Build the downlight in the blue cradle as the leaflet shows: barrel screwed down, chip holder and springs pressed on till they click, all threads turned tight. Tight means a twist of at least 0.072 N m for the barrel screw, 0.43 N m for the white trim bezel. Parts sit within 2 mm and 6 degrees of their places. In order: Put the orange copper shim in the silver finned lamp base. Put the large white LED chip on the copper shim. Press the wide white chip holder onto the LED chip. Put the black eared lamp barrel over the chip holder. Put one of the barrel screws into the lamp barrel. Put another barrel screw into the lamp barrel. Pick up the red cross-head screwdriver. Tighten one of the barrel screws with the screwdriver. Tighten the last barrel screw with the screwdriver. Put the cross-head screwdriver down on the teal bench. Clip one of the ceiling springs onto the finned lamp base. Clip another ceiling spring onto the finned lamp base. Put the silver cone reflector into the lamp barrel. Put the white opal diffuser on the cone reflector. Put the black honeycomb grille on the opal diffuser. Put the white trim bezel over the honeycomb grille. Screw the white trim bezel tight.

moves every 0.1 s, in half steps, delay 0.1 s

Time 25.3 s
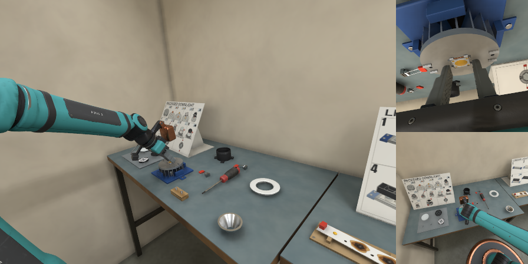C516 R457581444545581538434501575032

hold
hold
R498498499
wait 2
R498490499
R496482502
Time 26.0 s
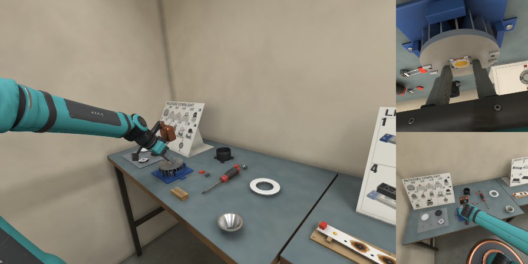C516 R457581444545581538434501575032

R481476513500494500500
R462478528499488502539
R435484552497478503500
R412492572496470504500
R396496586497464506500
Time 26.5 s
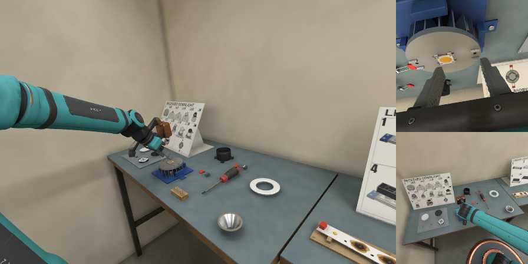C516 R451578449542581540429501570066

R388498592497462506500
R385498593497460505500
R383498594496460505500
R385498591496460505500
R393500586496462505500
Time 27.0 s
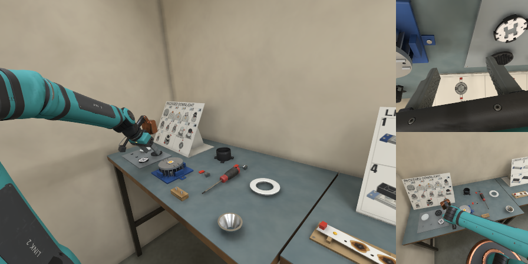C516 R429578467528584547413501550071

R411512570497468504500
R434526553497476504500
R458538530
R478540515501492502500
R491528503
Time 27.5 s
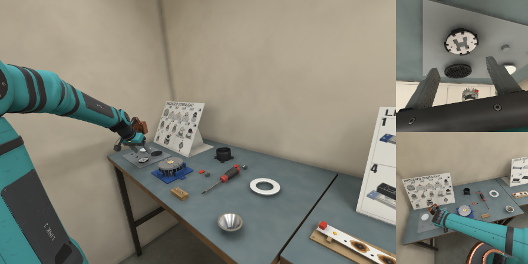C516 R414582480518586549406501533071

hold
hold
hold
hold
R500510500
R500522500
